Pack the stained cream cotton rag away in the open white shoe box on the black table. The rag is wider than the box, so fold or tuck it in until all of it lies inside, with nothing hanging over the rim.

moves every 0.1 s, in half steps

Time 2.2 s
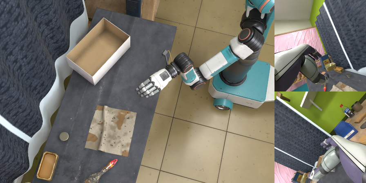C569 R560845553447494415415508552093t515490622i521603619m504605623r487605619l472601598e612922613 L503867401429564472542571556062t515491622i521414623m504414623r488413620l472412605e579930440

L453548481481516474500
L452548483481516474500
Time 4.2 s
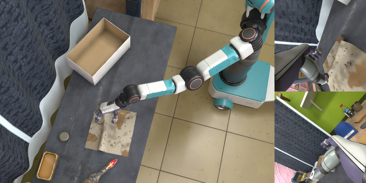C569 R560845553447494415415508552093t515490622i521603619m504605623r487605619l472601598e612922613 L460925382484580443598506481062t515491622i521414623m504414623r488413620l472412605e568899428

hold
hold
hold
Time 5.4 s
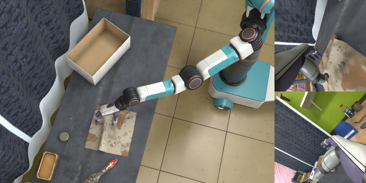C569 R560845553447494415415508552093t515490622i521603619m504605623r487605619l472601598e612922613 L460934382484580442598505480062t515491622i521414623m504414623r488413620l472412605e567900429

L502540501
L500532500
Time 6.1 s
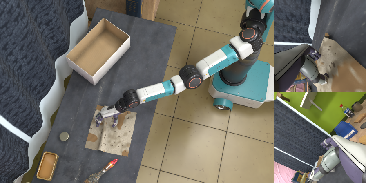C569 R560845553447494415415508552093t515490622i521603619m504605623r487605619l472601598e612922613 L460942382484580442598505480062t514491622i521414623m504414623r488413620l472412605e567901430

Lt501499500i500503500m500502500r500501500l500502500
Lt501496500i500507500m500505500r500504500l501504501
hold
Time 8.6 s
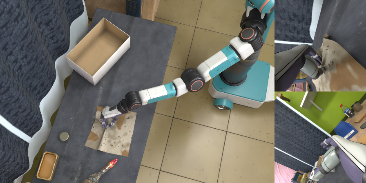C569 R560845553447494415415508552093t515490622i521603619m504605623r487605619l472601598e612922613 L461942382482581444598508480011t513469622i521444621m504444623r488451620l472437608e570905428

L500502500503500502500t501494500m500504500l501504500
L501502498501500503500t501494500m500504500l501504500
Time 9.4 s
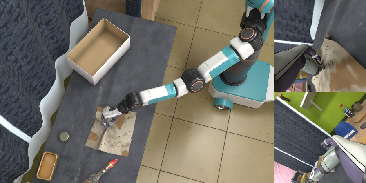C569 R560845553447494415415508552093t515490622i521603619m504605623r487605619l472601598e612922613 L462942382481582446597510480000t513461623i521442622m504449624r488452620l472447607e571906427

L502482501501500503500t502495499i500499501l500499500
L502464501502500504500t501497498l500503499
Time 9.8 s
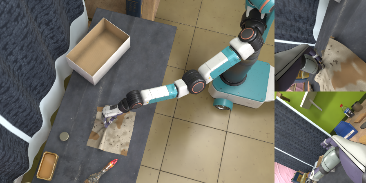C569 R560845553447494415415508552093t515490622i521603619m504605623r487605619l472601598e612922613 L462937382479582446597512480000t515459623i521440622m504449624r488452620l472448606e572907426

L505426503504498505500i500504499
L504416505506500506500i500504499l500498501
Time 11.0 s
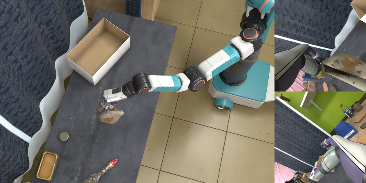C569 R560845553447494415415508552093t515490622i521603619m504605623r487605619l472601598e612922613 L465883385470583453595526484000t515461623i521447621m504451624r488452620l472450606e568890423

L502492501t500489496m500504498
Lt503474487i499512495m501509496
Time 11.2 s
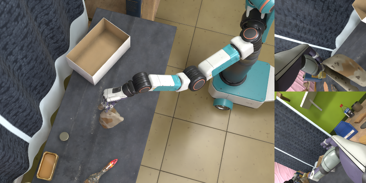C569 R560845553447494415415508552093t515490622i521603619m504605623r487605619l472601598e612922613 L465882385469583453595526484000t515461623i522447620m504451624r488452620l472450606e568889423

Lt506461476i498520491m501513493
Lt506459472i497522489m501514492
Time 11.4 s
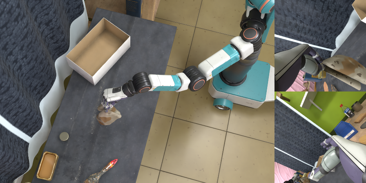C569 R560845553447494415415508552093t515490622i521603619m504605623r487605619l472601598e612922613 L465882385469583453595526484000t516460622i523447621m504452624r488452620l472450606e568890423

hold
Li498523489
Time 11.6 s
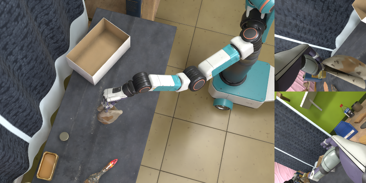C569 R560845553447494415415508552093t515490622i521603619m504605623r487605619l472601598e612922613 L465882385469583453595526484000t515459622i521447621m505452623r488452620l472450606e568890423

hold
hold
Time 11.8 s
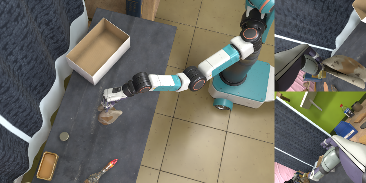C569 R560845553447494415415508552093t515490622i521603619m504605623r487605619l472601598e612922613 L465882385469583453595526484000t515459622i521447621m505452623r488452620l472450606e568890423

Lt507459472
hold
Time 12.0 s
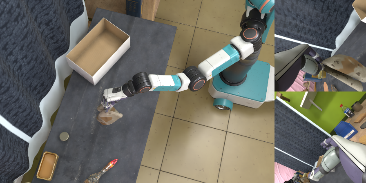C569 R560845553447494415415508552093t515490622i521603619m504605623r487605619l472601598e612922613 L465882385469583453595526484000t515459622i521447621m505452623r488452620l472450606e568890423

hold
hold
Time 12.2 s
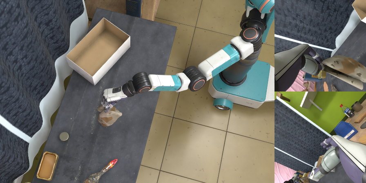C569 R560845553447494415415508552093t515490622i521603619m504605623r487605619l472601598e612922613 L465882385469583453595526484000t515459622i521447621m505452623r488452620l472450606e568890423

hold
hold
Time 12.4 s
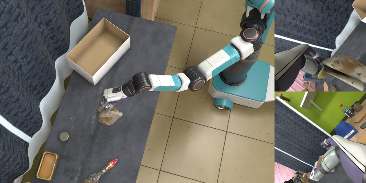C569 R560845553447494415415508552093t515490622i521603619m504605623r487605619l472601598e612922613 L465882385469583453595526484000t515459622i521447621m505452623r488452620l472450606e568890423

hold
hold
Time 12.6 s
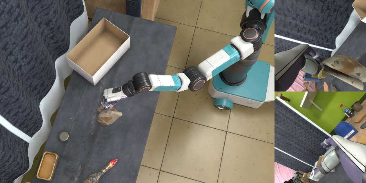C569 R560845553447494415415508552093t515490622i521603619m504605623r487605619l472601598e612922613 L465882385469583453595526484000t515459622i521447621m505452623r488452620l472450606e568890423

hold
hold
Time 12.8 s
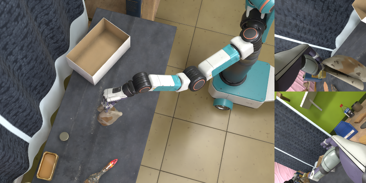C569 R560845553447494415415508552093t515490622i521603619m504605623r487605619l472601598e612922613 L465882385469583453595526484000t515459622i521447621m505452623r488452620l472450606e568890423

hold
hold
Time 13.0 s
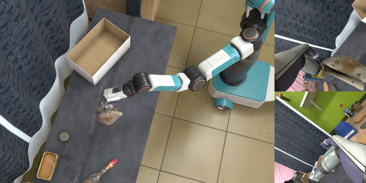C569 R560845553447494415415508552093t515490622i521603619m504605623r487605619l472601598e612922613 L465882385469583453595526484000t515459622i521447621m505452623r488452620l472450606e568890423

hold
hold
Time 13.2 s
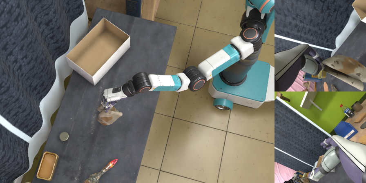C569 R560845553447494415415508552093t515490622i521603619m504605623r487605619l472601598e612922613 L465882385469583453595526484000t515459622i521447621m505452623r488452620l472450606e568890423

hold
hold
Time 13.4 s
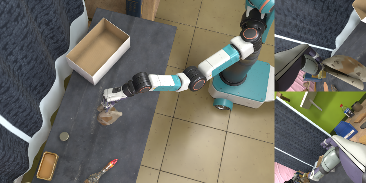C569 R560845553447494415415508552093t515490622i521603619m504605623r487605619l472601598e612922613 L465882385469583453595526484000t515459622i521447621m505452623r488452620l472450606e568890423

hold
hold
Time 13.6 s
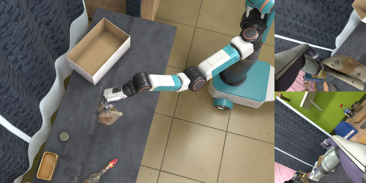C569 R560845553447494415415508552093t515490622i521603619m504605623r487605619l472601598e612922613 L465882385469583453595526484000t515459622i521447621m505452623r488452620l472450606e568890423

hold
hold
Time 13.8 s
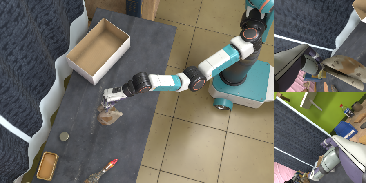C569 R560845553447494415415508552093t515490622i521603619m504605623r487605619l472601598e612922613 L465882385469583453595526484000t515459622i521447621m505452623r488452620l472450606e568890423

L498484518500502500500
L495468537503504499500
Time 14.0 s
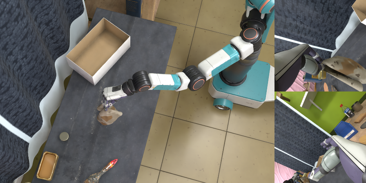C569 R560845553447494415415508552093t515490622i521603619m504605623r487605619l472601598e612922613 L464880388469583454595526483000t515459622i521447621m505452623r488452620l472450606e568889424

L494456553503504499500
L493448565502506501500
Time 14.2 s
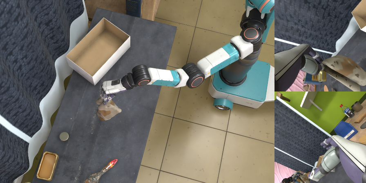C569 R560845553447494415415508552093t515490622i521603619m504605623r487605619l472601598e612922613 L463875394468583455595526482000t515459622i521447621m505452623r488452620l472450606e566887426

L490440574503506502500
L490438582504506501500
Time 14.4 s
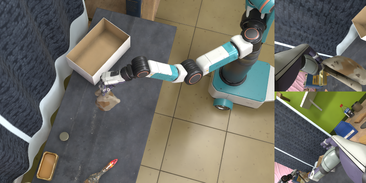C569 R560845553447494415415508552093t515490622i521603619m504605623r487605619l472601598e612922613 L462869403467584457594527480000t515459622i521447621m505452623r488452620l472450606e564884429

L488444588504506501500
L487450592504508501500
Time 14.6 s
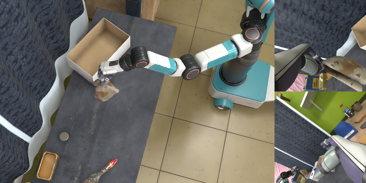C569 R560845553447494415415508552093t515490622i521603619m504605623r487605619l472601598e612922613 L460863413465584459594528478000t515459622i521447621m505452623r488452620l472450606e561881434

L488462595506508502500
L487474597506510502500
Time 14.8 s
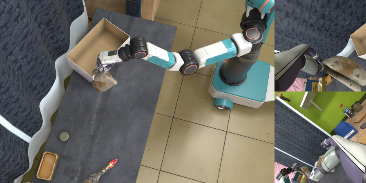C569 R560845553447494415415508552093t515490622i521603619m504605623r487605619l472601598e612922613 L459859424464585462593529475000t515459622i521447621m505452623r488452620l472450606e559878439

L487486597506510502500
L488492595506508502500m501514492
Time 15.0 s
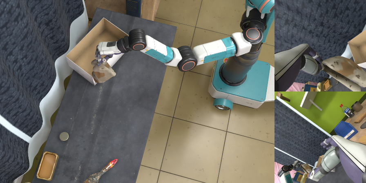C569 R560845553447494415415508552093t515490622i521603619m504605623r487605619l472601598e612922613 L458858432462586465592529473000t515459622i521447621m505452623r488452620l472450606e557878444

L486496594503508502500
L486498591503508502500
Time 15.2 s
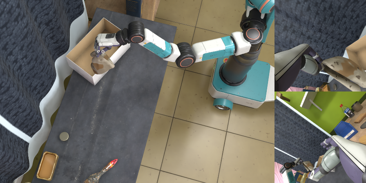C569 R560845553447494415415508552093t515490622i521603619m504605623r487605619l472601598e612922613 L456858446460586468590531470000t515459622i521447621m504452623r488452620l472450606e556878448

L488498588504508501500
L490498584504508501500
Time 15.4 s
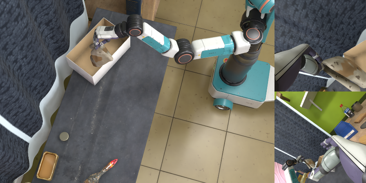C569 R560845553447494415415508552093t515490622i521603619m504605623r487605619l472601598e612922613 L454858455459586470590531468000t515459622i521447621m504453623r488452620l472450606e555877453

L488498583506508502500
L490500582506508502500
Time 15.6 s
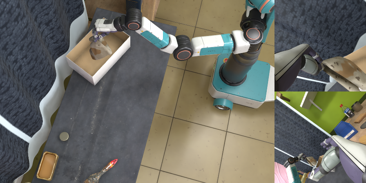C569 R560845553447494415415508552093t515490622i521603619m504605623r487605619l472601598e612922613 L453858465458587474588532466000t515459622i521447621m504453623r488452620l472450606e554877458

L489504579504508501500
L490512574503508502500
